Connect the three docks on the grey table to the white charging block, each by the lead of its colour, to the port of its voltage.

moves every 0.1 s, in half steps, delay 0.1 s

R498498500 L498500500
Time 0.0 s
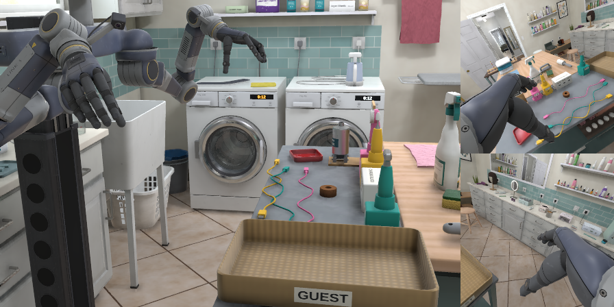C515 R450544477547586479508472405096t515488623i521606624m504606625r487607622l472604602e368562502 L508543666518589457410532530096t515512623i521394624m504394625r487393622l472396602e454570735

R498494500 L498494500
R498480502e500482500 L498480500e500482500
R498464502e500466500 L498464502e498466500
R496452501e500454500 L496452503e500454500
R496448501e502450498 L496448501e504450501
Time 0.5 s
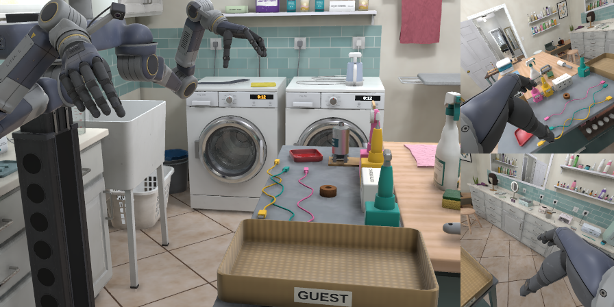C515 R450538477547586479509472404096t515488623i521606624m504606625r487607622l472604602e368558502 L509537666517589457410532530096t515512623i521394624m504394625r487393622l472396602e454566736

R498450500e502454498 L498450500e504452501
R498456502e502458500 L498456500e502458500
R498464500e498462502 L498464500e498464498
R498476500e497476505 L498478502e493478497
Re498492502
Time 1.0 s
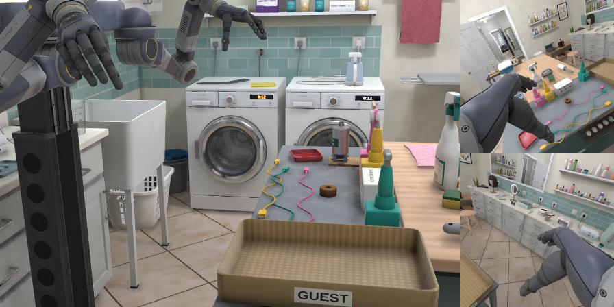C515 R450526477547586479509472404096t515488623i521606624m504606625r487607622l472604602e368545501 L509525666517589457410532530096t515512623i521394624m504394625r487393622l472396602e455553736

hold
hold
hold
hold
L496498501 B503499501
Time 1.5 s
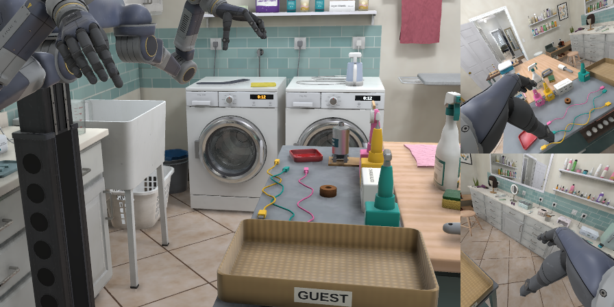C515 R450526477547586479509472404096t515488623i521606624m504606625r487607622l472604602e368544502 L509525666517589457410532530096t515512623i521394624m504394625r487393622l472396602e454552735

B512494502
R500500500 B525488505
B537482508
B546478510
B550476510
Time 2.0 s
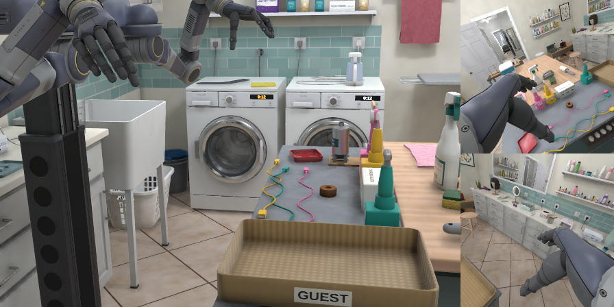C515 R462525470547586479510471405096t515488623i521606624m504606625r487607622l472604602e378544494 L517525660519588457410533528096t515512623i521394624m504394625r487393622l472396602e461552729

B548477510
B542480509
B532485507
B519491504
hold
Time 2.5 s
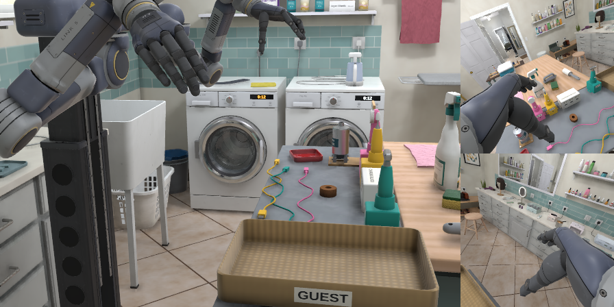C515 R487527454547586481514472405096t515488623i521606624m504606625r487607622l472604602e402544476 L536525645519589458409532526096t515512623i521394624m504394625r487393622l472396602e477552713

hold
hold
hold
hold
hold
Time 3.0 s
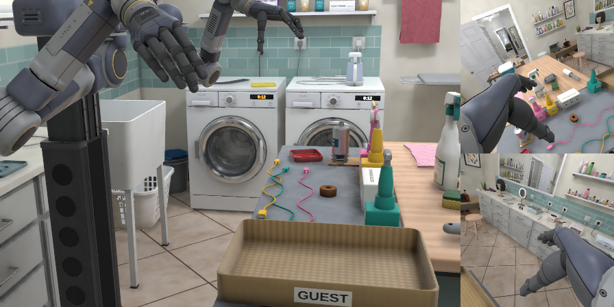C515 R486525455548586481513471405096t515488623i521606624m504606625r487607622l472604602e403544475 L535525646520589458409533526096t515512623i521394624m504394625r487393622l472396602e477552712

hold
hold
hold
hold
hold
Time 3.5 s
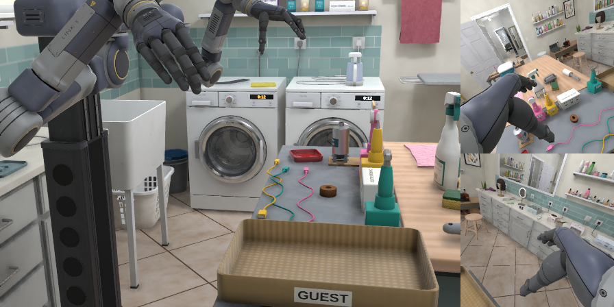C515 R487526454548586481513472405096t515488623i521606624m504606625r487607622l472604602e404544475 L535525646520589458409532526096t515512623i521394624m504394625r487393622l472396602e478552712

Ri499500500m500490500r500497501
Ri497500500m500466493r500476499l501488505
Ri495500500m501446471r501442481l504457504
Ri495500500m502452457r502441455l507438480
Rm501475463r502464451l505452456
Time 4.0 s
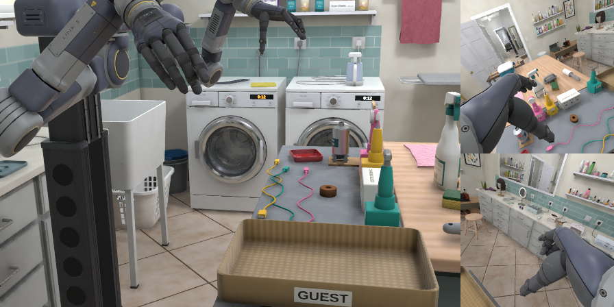C515 R487526454548586481513472405079t515488623i517605624m505558606r488560612l474573609e404544474 L536525645520589458409532526096t515512623i521394624m504394625r487393622l472396602e478552712

Rr501490469l502480458
Rm501498493l501498479
Rm501500495
Rm500500496r501500498l501500498
Rr501500498
Rl500500498 Li498500500m500512501r500507501l500501500
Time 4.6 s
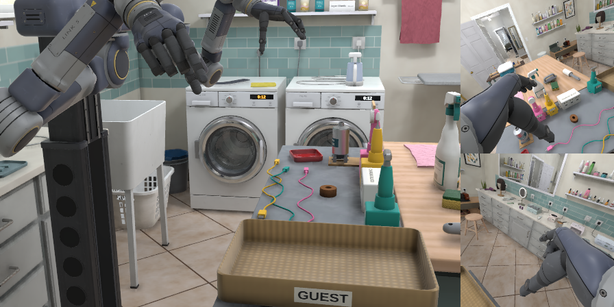C515 R487526454548586481513472405072t515488623i515605624m506544575r490539570l479538562e404544475 L535525645520589458409532526096t515512623i521394624m504394625r487393622l472396602e478552712

Rr500500498 Li496500500m500543488r500533498l502518507
Li495500500m501558464r502561474l505549500
Rr500501499l500501499 Lm502542455r502553453l507562474
Rr500501499 Li498500500m502518467r504528453l505542454
Lm501504486r502506474l503515462
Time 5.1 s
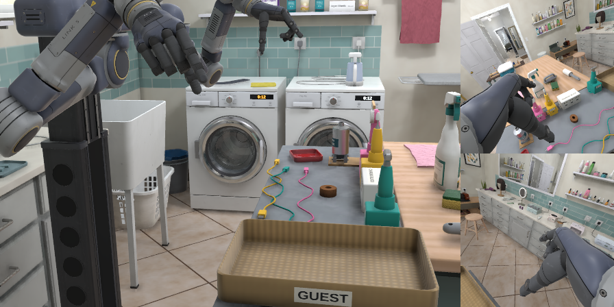C515 R487526454548586481513472405072t515488623i515605624m506544575r490539567l479538560e404544475 L535525645520589458409532526073t515512623i516396624m505452592r489454596l476447601e478552712

Lm500502493r500501492l500499483
Lr500500495l501499494
Lm500500497l500499496
Lr500500498l500500498
Lr500500499l500500499
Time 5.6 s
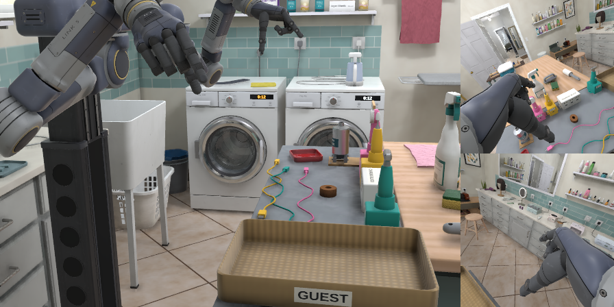C515 R487526454548586481513472405072t515488623i515605624m506544575r490540566l479539560e404544475 L535525645520589458409532526071t515512623i515394624m506457575r490460567l479461561e478552712

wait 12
Rt500501500i500498501 L498500500t500499500i500501500
Rt500509502i500485502 L498508500504502500500t500491502i500508502
Rt500512501i500483501 L498518498508506497500t500488501i500512501
Rt500514501i500487500 L498534496516510496500t500486501i500515501
Rt500511500i500490500 L499548492521512494500t500489500i500512500
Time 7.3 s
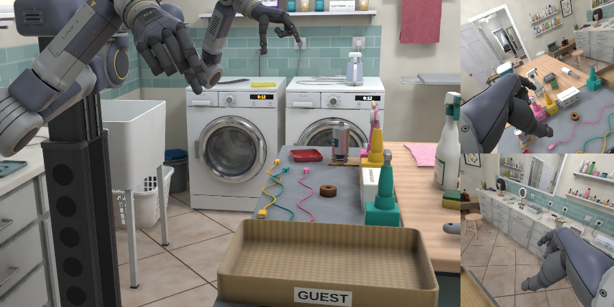C515 R487526454548586481513472405054t515498625i515589625m506544575r490540566l479539560e404544475 L536528645519590461410532530056t515502625i515405625m506456574r490460567l479461560e478553712

Rt500511500i500487500 L499558490525516493500t500489500i500512500
Rt500511500i500488500 L499564490529518493500t500489500i500512500
Rt500511500i500488500 L497566492531518493500t500489500i500512500e489522493
Rt500510500i500495500 L497566490531518493500t500490500i500512500e485522495
Rt500509500i500495500 L497566490529518493500t500491500i500505500
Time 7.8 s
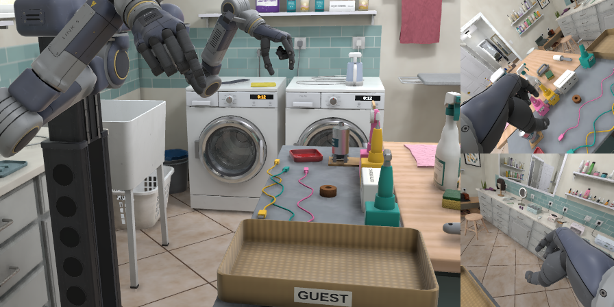C515 R487526454548586481513472405028t515515625i515573626m506543574r490540566l479539560e404544474 L536545643521596483418526552029t515485625i515425626m506456574r490460567l479461560e476560709

Rt500505500i500499500 L497566490529518493500t500491500i500505500
Rt501504499i501490498m500500499r500500499l500500499 L499568490529518493500t500495499i500508499m500500499r500500499l500500499
Rt500502500i500497500m501500500l501500500 L499568490529518491500t500498500i500503500m501500500l501500500
Rt500507499i500494499 L497568492529518491500t500494499i500506499m500500499e481522490
Rt501517496i502486496m500500497r500501498l500500498 L495566492529518493500t500499500i500498500m500500501
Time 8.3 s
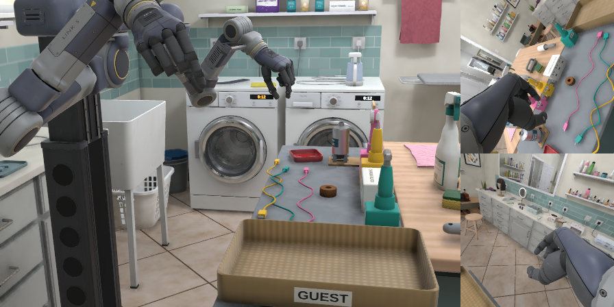C515 R487526454548586481513472405017t516523624i516566625m507543574r490540566l479539559e404544475 L536565641527596507431514571015t515475624i516434625m507456574r490460566l479461559e473568706

Rt500503500i500498500m499500500r500501500l499500500 L497562492527516493500
Rt500495501i499507502r500500501l500500501 L497556492523514494500i499497500
Rt499492502m500500502 L497540494518510496500
L498524498512506497500
L498510500
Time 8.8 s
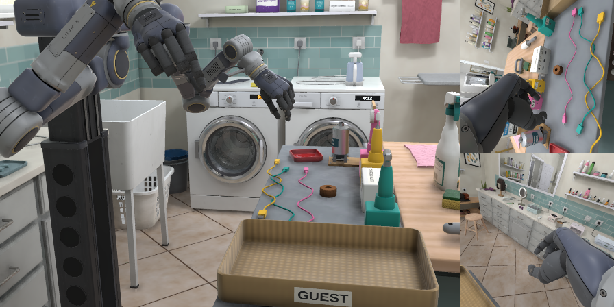C515 R487526454548586481513472405014t515526624i515567626m506543574r491540566l479539560e404544475 L536579640534591524441501581015t515474624i515432625m506456575r490460566l479461559e469573703

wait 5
R496498502
hold
hold
hold
R498498502
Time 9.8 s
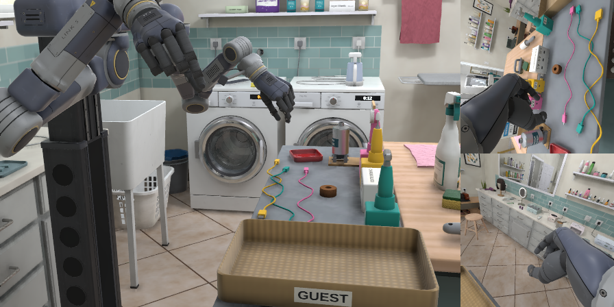C515 R487526454548586481513472405015t515526624i515568626m506543574r491540566l479539560e404544475 L536580640534591525441500581015t515474624i515432625m506456575r490460566l479461559e468573703

R502496502
R506494503498498498500
R513492505496496496500e518510496
R519488506496494496500e527514493
R525484506496492496500e535514492 L498498502
R531484507493490495500e540516494
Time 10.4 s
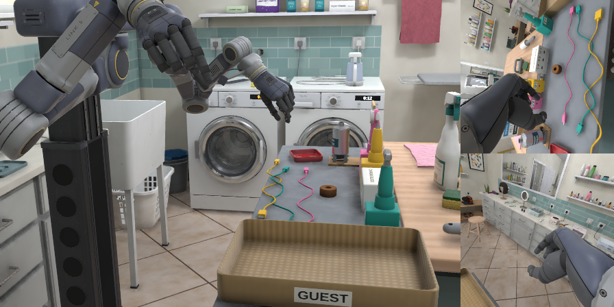C515 R490524455550584481516469406015t515526624i515568626m506543574r491540566l479539560e407545474 L536580640534591525441500581015t515474624i515432625m506456575r490460566l479461559e469573703

R535482508493490493500e548520495
R539480510493490493500e554522494
R543480512491488493500e560522498
R548480515491488491500e564526501
R550480517493488491500e569528505
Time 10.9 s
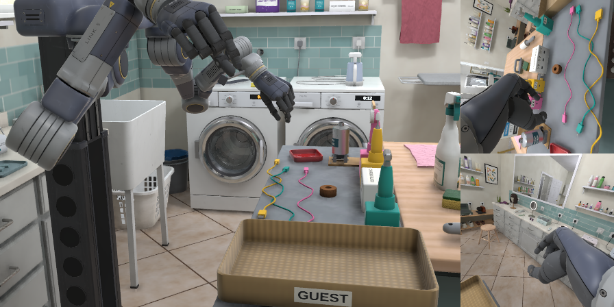C515 R501519457556580481523462410015t515526624i515568626m506543574r491540566l479539560e421550472 L536580640534591525441500581015t515474624i515432625m506456575r490460566l479461559e468573703

R552482519493486491500e578530512
R555488523493486493500e580534518
R557492524493488493500e583532526
R559496526495490494500e586536533
R559502528496490496500e585534542
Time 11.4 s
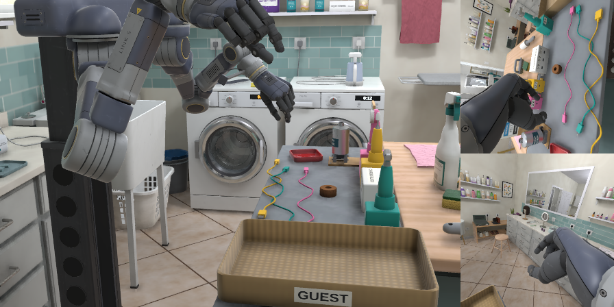C515 R517515462565574483531455416015t515526624i515568626m506543574r491540566l479539560e442558476 L536580640534591525441500581015t515474624i515432625m506456575r490460566l479461559e468573703

R562510532496488498500e580536550
R562520536496488500500e576538559
R560528540496490502500e573538567
R561536544499490506500e568536573
R559546548497490510500e561534580
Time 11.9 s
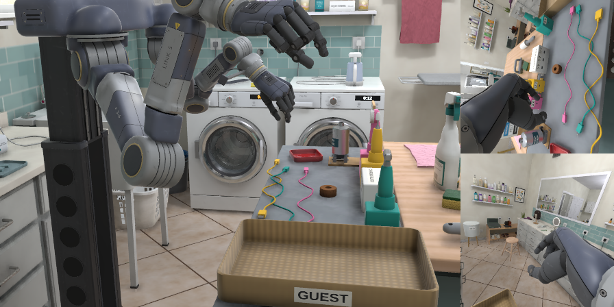C515 R534519471566574488539452422015t515526624i515568626m506543574r491540566l479539560e464568491 L536580640534591525441500581015t515474624i515432625m506456575r490460566l479461559e468573703

R558554554495490513500e551536585
R554562561496490517500e541534590
R549570565494488521500e532532593
R543576570492488523500e522532592
R536580575489488525500e511532591
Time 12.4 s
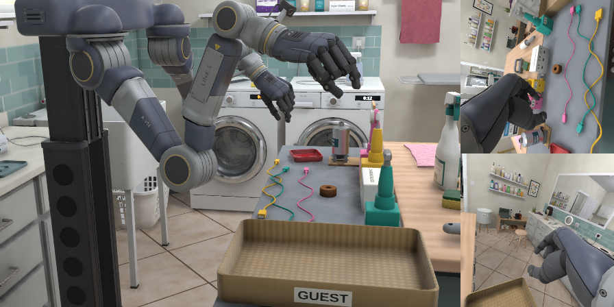C515 R550536487556582492554456428015t515526624i515568626m506543574r491540566l479539560e477577514 L536579640534591525441500581015t515474624i515432625m506456575r490460566l479461559e468573703

R528584578487486527500e501530588
R520586578485486528500e493528585
R514586577483484528500e486526580
R506584578481484530500e479522574
R496580575481484530500e473520569
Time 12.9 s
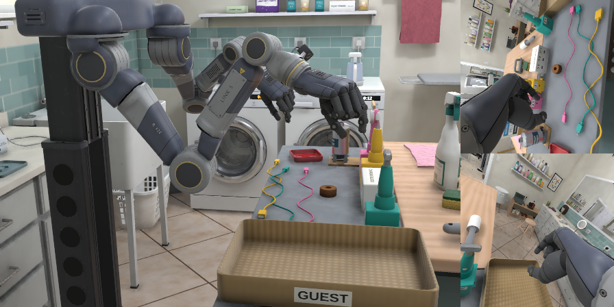C515 R557560508534593486573464442015t515526624i515568626m506543574r491540566l479539560e477586538 L536580640534591525441500581015t515474624i515432625m506456575r490460566l479461559e468573703

R489578571479482528500e468520562
R485574566477482529500e465520554
R480568560475482529500e465516548
R477562555475482527500e462514540
R475556549476482525500e461514534
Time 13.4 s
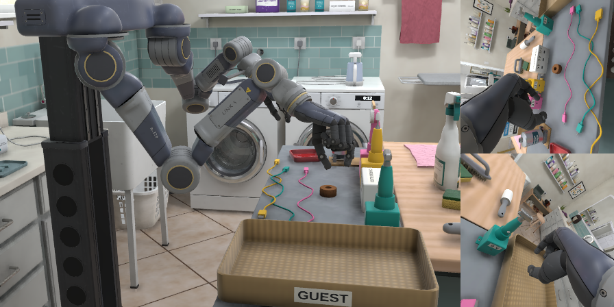C515 R554581526511594469590477462015t515526624i515568626m506543574r491540566l479539560e467591555 L536580640534591525441500581015t515474624i515432625m506456575r490460566l479461559e468573703

R472550543476482523500e463514528
R472544537478484520500e466512522
R475538531478486518500e468510517
R477532527480486516500e471508515
R478528522481486514500e473508513
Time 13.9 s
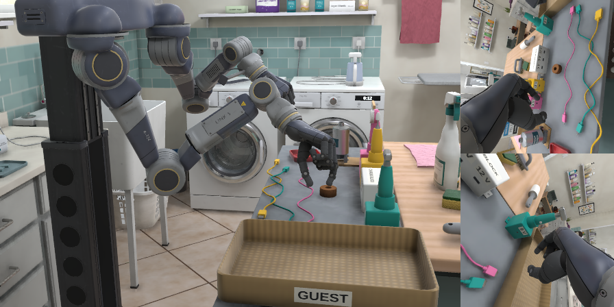C515 R547594537499586449598490481015t515526624i515568626m506543574r491540566l479539560e457595562 L536580640534591525441500581015t515474624i515432625m506456575r490460566l479461559e468573703

R480522518485488512500e477506508
R483518514487492509500e483504506
R487512509489494507500e486504505
R489510507492494505500e490502503
R492506505494496503500
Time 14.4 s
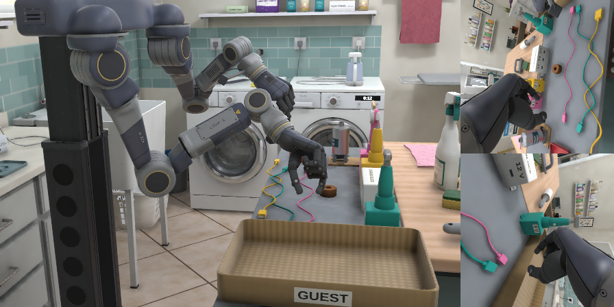C515 R542600542496577437600499492015t515526624i515568626m506543574r491540566l479539560e451596564 L536580640534591524441500581015t515474624i515432625m506456575r490460566l479461559e468573703

hold
hold
hold
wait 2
R496498496
hold
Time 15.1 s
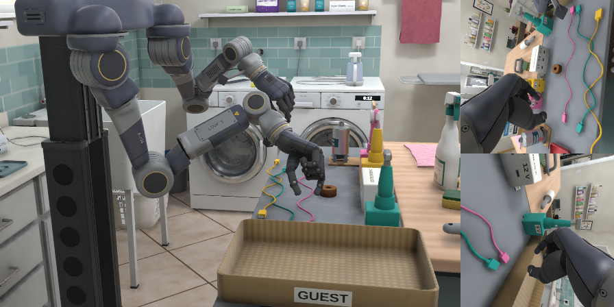C515 R541601543496575434600500494015t515526624i515568626m506543574r491540566l479539560e450597564 L536580640534591524441500581015t515474624i515432625m506456575r490460566l479461559e468573703

R498500496
hold
hold
R496510496
R493524493
R491542491500498502500
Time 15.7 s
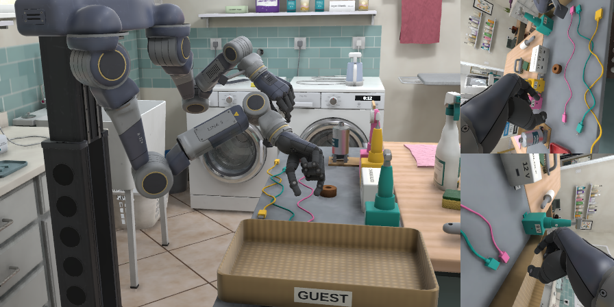C515 R541602542496575434600500494015t515526624i515568626m506543574r491540566l479539560e449597563 L536580640534591524441500581015t515474624i515432625m506456575r490460566l479461559e468573703

R491556491
R493562491
R495560492
R496548496
R496536498
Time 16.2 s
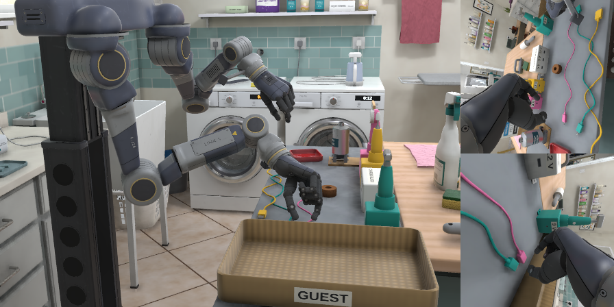C515 R540617540496575434600501494015t515526624i515568626m506543574r491540566l479539560e444600558 L536580640534591524441500581015t515474624i515432625m506456575r490460566l479461559e468573703

R498526500
R498520498
R498514498502498500500
Rt505499501 L498500498
Rt507499501
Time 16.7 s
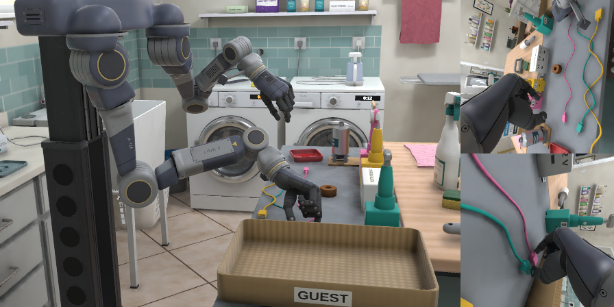C515 R540623540497575434600500495015t510526624i515568626m506543574r491540566l479539560e442600557 L536580640534591524441500581015t515474624i515432625m506456575r490460566l479461559e468573703

Rt509499501
Rt507505501i500495500
Rt506506501i500494500
Rt505506500i500494500
Rt505508500i500493500
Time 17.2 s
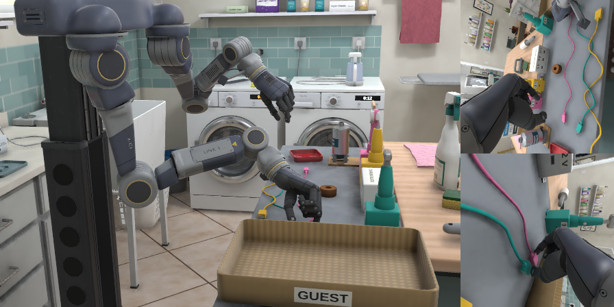C515 R540623540497576435600501495012t509527625i515564626m506543574r491540566l479539560e442600557 L536580640534591524441500581015t515474624i515432625m506456575r490460566l479461559e468573703

Rt506508500i501493500
Rt506508500i500497500
Rt508514496i502489496m500500499r500500499l500500499
Rt509524492i504479491m500500497r500500497l500500497
Rt511532487i506472486
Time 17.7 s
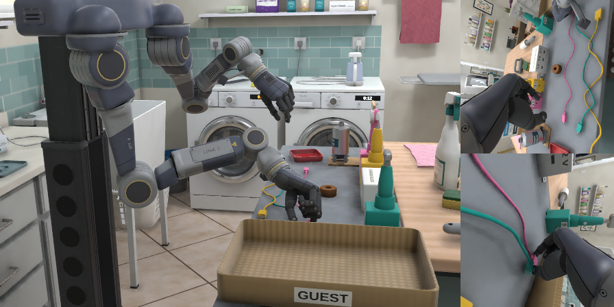C515 R540623540496576435600501495007t508529625i516559626m506543574r491540566l479539560e442600557 L536580640534591524441500581015t515474624i515432625m506456575r490460566l479461559e468573703

Rm500500497r500500497l501500497
Rm500500497r500500497l501501497
Ri505474487m500500497
R496502500m500500497r499500497l500500498
R496490500500498500500m500500497r499500497l500500498
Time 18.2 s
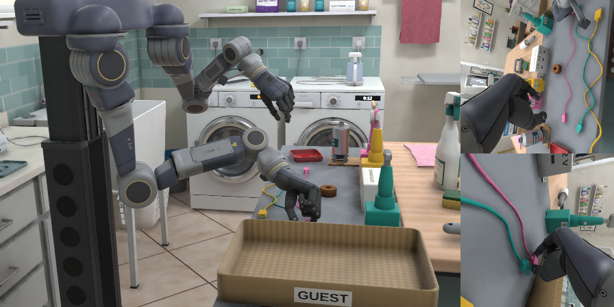C515 R540623540497576435600500495005t508531624i516557625m506544569r491540561l479540555e442600556 L536580640534591524441500581015t515474624i515432625m506456575r490460566l479461559e468573703

R498474502500496500500
R501446506500490500500t511526491i504476489m500500497r500501498l500501498
R501422512500482500500t510518495i502484494m500500497r500501498l500501498
R500418518500472500500t509515496i501488495
R502424522500466500500m500501498r500501499l500501499
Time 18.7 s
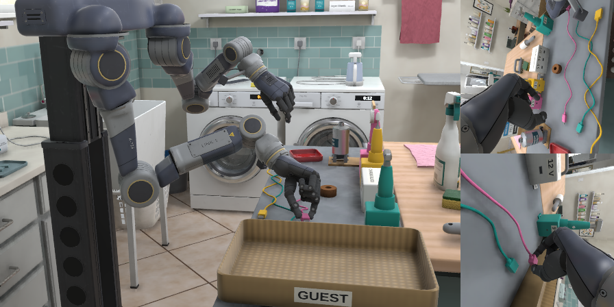C515 R540613542502576435600500503005t509530624i516558626m507544565r490541557l479541552e443600557 L536580640534591524441500581015t515474624i515432625m506456575r490460566l479461559e468573703

R507430527500464500500t505515496e514494517
R512434535502464500500t503515496r500502499
R513440545502464500500
R515448549500464500500
R518456554500462500500t501515496
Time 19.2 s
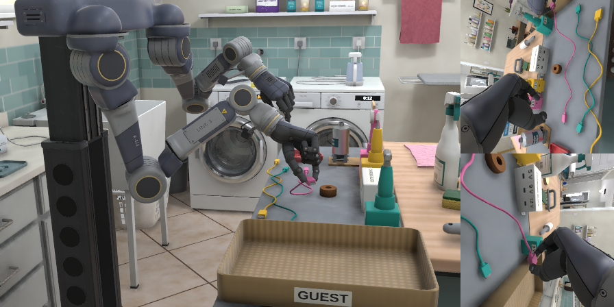C515 R544594551524576439593500536007t513530625i516559625m507545563r490542556l478542551e447598561 L536580640534591524441500581015t515474624i515432625m506456575r490460566l479461559e468573703

R518462558500462500500
R520468560500464500500
R523476564502464500500
R525486564502464500500
R525494564500464500500t504517495i503485495
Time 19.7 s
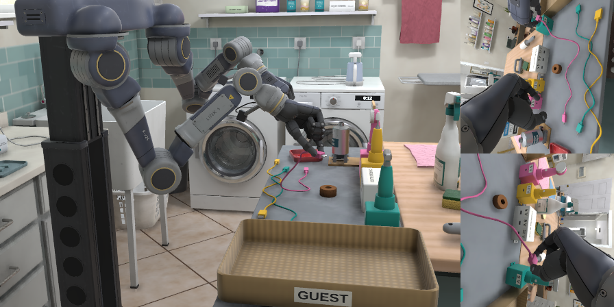C515 R551584568543576451575500566007t510530624i516559625m507545563r490543556l478542551e455595565 L536580640534591525441500581015t515474624i515432625m506456575r490460566l479461559e468573703

R527502566500464498500t504520494i503482493
R527508564502464498500t504517495i503485495
R526518562502462500500t505519494i503482493e515490509
R526528558502462500500t505522493i503480492
R526536554502464500500t506525491i503477490
